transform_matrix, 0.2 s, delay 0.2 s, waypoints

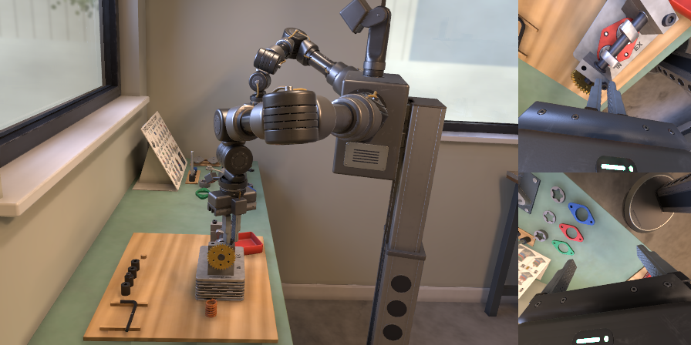R 446 -218 1146, 0 0 -100, -92 39 0, 110. L 353 443 1038, 0 0 -100, -72 -69 0, 12. Base. Camera 88 1431 1533, 19 -93 -30, -97 -22 6
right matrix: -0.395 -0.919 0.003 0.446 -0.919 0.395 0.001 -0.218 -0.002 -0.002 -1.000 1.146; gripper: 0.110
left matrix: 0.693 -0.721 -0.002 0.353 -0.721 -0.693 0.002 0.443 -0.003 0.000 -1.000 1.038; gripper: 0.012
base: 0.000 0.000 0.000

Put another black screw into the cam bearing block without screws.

left matrix: 0.690 -0.724 -0.001 0.353 -0.724 -0.690 0.005 0.443 -0.005 -0.003 -1.000 1.038; gripper: 0.022
